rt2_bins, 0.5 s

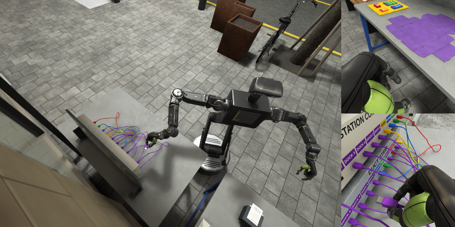R 401 -671 226, 53 -27 -80, -48 -88 -1, 4, tips 17 34 124, 16 60 125, 7 46 62, -10 43 56, -22 42 51. L 396 459 180, 40 -44 -80, -74 -67 0, 18, tips 15 -24 124, 15 -70 125, 7 -43 74, -10 -41 66, -21 -39 59. Base. Camera 840 -519 1310, -57 -3 -82, -17 98 8

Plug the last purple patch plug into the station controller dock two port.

0 183 72 117 130 128 123 255 130 140 121 131 116 121 128 128 128 128 128 128 128 128 128 129 127 128 128 128 128 208 128 128 128 128 128 128 128 128 128 128 128 128 128 128 128 128 128 128
